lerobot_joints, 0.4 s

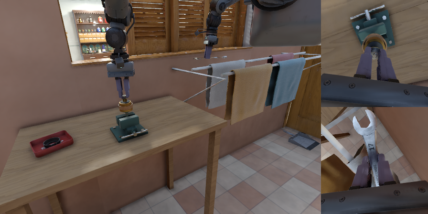R joints 2 120 -11 133 -55 13 -74, 339 -409 257, 12 7 -99, 50 -87 0, 18. L joints 107 35 -121 98 -67 11 89, 510 228 175, 0 0 -100, 88 48 0, 16. Torso joints 450. Base. Camera 65 742 370, 45 -82 -36, -88 -46 -4
{"right_j1.pos": 1.5, "right_j2.pos": 119.6, "right_j3.pos": -11.1, "right_j4.pos": 133.3, "right_j5.pos": -55.0, "right_j6.pos": 13.1, "right_j7.pos": -74.3, "right_grip.pos": 19, "left_j1.pos": 106.9, "left_j2.pos": 35.4, "left_j3.pos": -121.2, "left_j4.pos": 97.5, "left_j5.pos": -67.4, "left_j6.pos": 10.8, "left_j7.pos": 89.4, "left_grip.pos": 17, "t1.pos": 449.6, "forward.pos": 0.0, "left.pos": 0.0, "turn_left.pos": 0.0}

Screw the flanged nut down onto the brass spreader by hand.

{"right_j1.pos": 1.7, "right_j2.pos": 119.7, "right_j3.pos": -11.2, "right_j4.pos": 133.3, "right_j5.pos": -55.0, "right_j6.pos": 13.3, "right_j7.pos": -74.4, "right_grip.pos": 8, "left_j1.pos": 109.8, "left_j2.pos": 34.0, "left_j3.pos": -125.7, "left_j4.pos": 98.3, "left_j5.pos": -63.8, "left_j6.pos": 12.6, "left_j7.pos": 38.1, "left_grip.pos": 10, "t1.pos": 449.3, "forward.pos": 0.0, "left.pos": 0.1, "turn_left.pos": 0.0}
